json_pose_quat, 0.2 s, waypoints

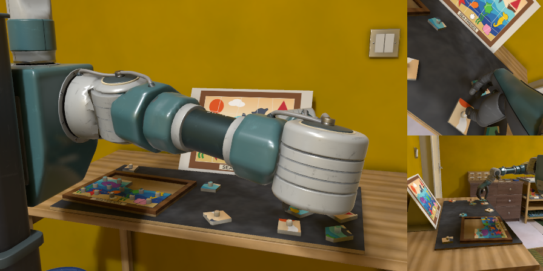R 356 -401 70, 0 0 -100, 99 12 0, 25, tips 15 27 124, 23 66 126, 6 67 125, -10 40 66, -21 39 60. Base. Camera -539 -505 432, 92 31 -23, 31 -95 -2
{"arm": {"position": [0.356, -0.401, 0.070], "rotation": [0.002, -0.664, -0.747, 0.001], "gripper": 0.025, "thumb": [0.015, 0.027, 0.124], "index": [0.023, 0.066, 0.126], "middle": [0.006, 0.067, 0.125], "ring": [-0.010, 0.040, 0.066], "little": [-0.021, 0.039, 0.060]}, "base": [0.000, 0.000, 0.000]}

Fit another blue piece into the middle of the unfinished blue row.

{"arm": {"position": [0.343, -0.461, 0.071], "rotation": [0.000, -0.663, -0.749, 0.003], "ring": [-0.010, 0.040, 0.065]}}
